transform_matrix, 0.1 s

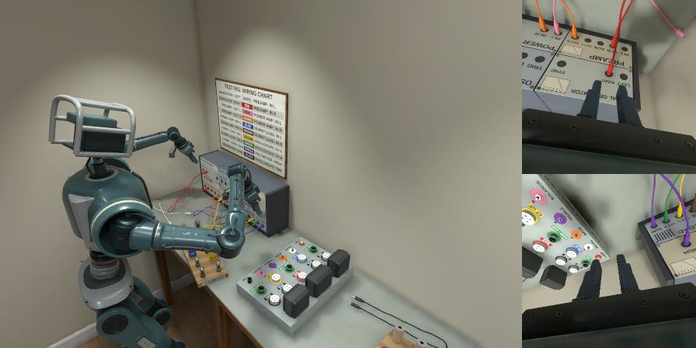R 553 -121 1061, 37 -2 -93, 5 100 -1, 25. L 511 514 1061, 48 8 -88, -15 99 0, 25. Base. Camera 15 -1099 1779, 45 78 -44, 86 -51 -2
right matrix: -0.927 0.054 0.370 0.553 0.048 0.999 -0.025 -0.121 -0.371 -0.005 -0.929 1.061; gripper: 0.025
left matrix: -0.867 -0.150 0.475 0.511 -0.130 0.989 0.075 0.514 -0.481 0.003 -0.877 1.061; gripper: 0.025
base: 0.000 0.000 0.000

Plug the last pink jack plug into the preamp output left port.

right matrix: -0.928 0.054 0.369 0.554 0.048 0.999 -0.026 -0.120 -0.370 -0.006 -0.929 1.061
left matrix: -0.867 -0.151 0.474 0.511 -0.131 0.989 0.075 0.515 -0.480 0.003 -0.877 1.060
base: 0.005 0.005 -0.007
